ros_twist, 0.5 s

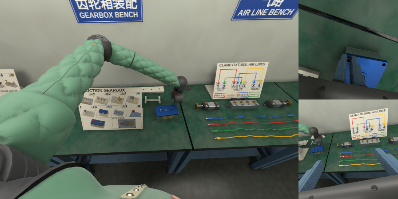R 421 -583 1372, 77 40 -50, 46 -89 1, 110. L 770 -7 887, 0 1 -100, -92 -40 0, 8. Base. Head 16 47. Camera 138 17 1588, 65 19 -74, 28 -96 -1

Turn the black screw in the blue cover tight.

right_twist: {linear: {x: 0.000, y: 0.000, z: 0.000}, angular: {x: 0.00, y: 0.00, z: 0.00}}
right_gripper: {position: 0.110}
left_twist: {linear: {x: 0.000, y: 0.000, z: 0.000}, angular: {x: -0.01, y: 0.02, z: -2.03}}
left_gripper: {position: 0.000}
cmd_vel: {linear: {x: 0.000, y: 0.000}, angular: {z: 0.000}}
head: {pan: 0.00, tilt: 0.00}
